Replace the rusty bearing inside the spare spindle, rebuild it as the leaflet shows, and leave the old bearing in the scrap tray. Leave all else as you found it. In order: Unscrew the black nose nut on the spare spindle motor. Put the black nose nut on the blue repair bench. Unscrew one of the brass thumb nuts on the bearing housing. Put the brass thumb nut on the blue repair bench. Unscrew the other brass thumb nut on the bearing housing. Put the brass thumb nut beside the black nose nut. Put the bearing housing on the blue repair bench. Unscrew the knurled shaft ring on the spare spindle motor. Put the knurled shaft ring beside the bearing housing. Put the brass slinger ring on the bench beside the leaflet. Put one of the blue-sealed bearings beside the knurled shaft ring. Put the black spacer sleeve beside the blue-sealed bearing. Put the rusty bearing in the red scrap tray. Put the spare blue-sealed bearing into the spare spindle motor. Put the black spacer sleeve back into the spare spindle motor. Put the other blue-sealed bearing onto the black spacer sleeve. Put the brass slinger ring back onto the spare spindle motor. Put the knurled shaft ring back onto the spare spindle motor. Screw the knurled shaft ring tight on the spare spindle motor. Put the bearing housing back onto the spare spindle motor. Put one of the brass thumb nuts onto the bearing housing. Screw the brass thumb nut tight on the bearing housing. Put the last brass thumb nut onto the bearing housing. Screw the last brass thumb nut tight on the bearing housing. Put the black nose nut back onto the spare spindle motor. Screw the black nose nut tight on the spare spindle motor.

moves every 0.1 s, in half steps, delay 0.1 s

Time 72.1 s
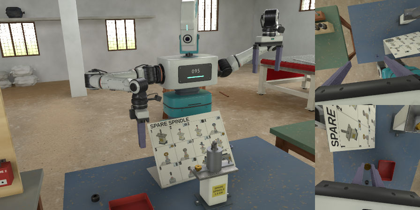C517 R477625501500600500518500402024e420557550 L639556567500600500406500466128e669524627

R414576551500546500500
R420580551500548500500
R428586548500548500500
R437594543500546500500
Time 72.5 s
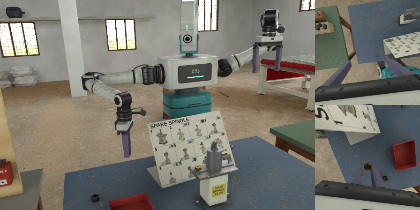C517 R459643512500600500482500402024e412561569 L639556567500600500406500466128e669524627

R445600538501544502500
R461594528501540502500e499502511
R475584519500536500500e501504497
R488564508499526498500
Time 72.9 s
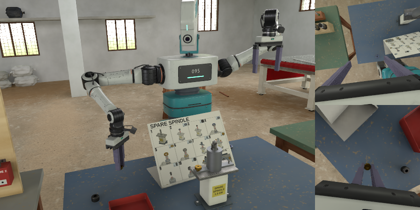C517 R450664518500600500452500412024e411562572 L639556567500600500406500466128e669524627

R495546504500514500500
R500532500498506501500
R500524500
R500512500500500500500
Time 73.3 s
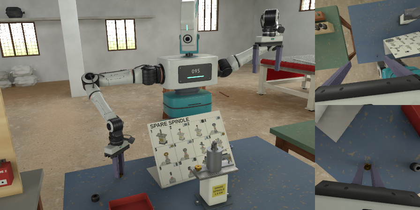C517 R449671518500600500446500416024e412562569 L639556567500600500406500466128e669523627

hold
hold
hold
R501512502500500500510
hold
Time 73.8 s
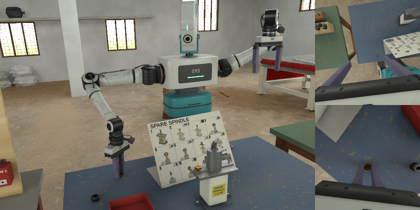C517 R449671518500600500446500416024e412562568 L639557567500600500406500466128e669524627

hold
hold
R499498498
R499482498
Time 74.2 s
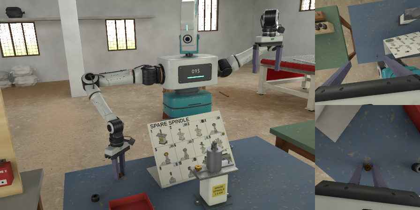C517 R449673519500600500446500416034e412562568 L639557567500600500406500466128e669524627

R501464497500502500500
R508444491500518500500
R518428479500538500500
R534420459500554500500
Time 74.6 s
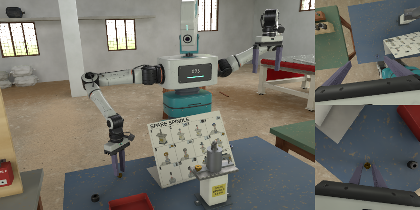C517 R450663517500600500438500421034e411562572 L639556567500600500406500466128e669524627

R549420441500564500500
R563424430500570500500
R569430425500572500500
R576436427500570500500
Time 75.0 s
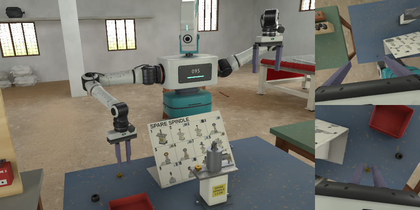C517 R462646504500600500408500460034e416560558 L639556567500600500406500466128e669524627

R581440428502570499500
R585444428500572500500e560476412
R589446431500572500500e568468415
R590448437498572501500
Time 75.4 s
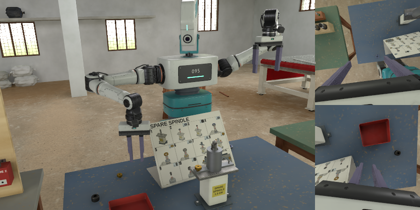C517 R480633488500600500401500513034e429555538 L639556567500600500406500466128e669523627

R596452440498572501500
R601456442500570500500
R604460445499570498500
R606466453497572499500
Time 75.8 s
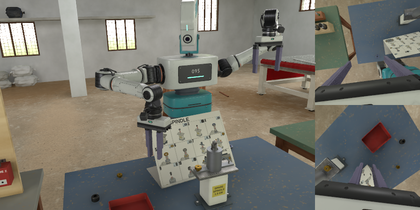C517 R501623475500600501421499562034e448550523 L639556567500600500406500466128e669524627

R611472460498572501500
R614486467498568501500
R610500475498566501500
R588520486497556499500
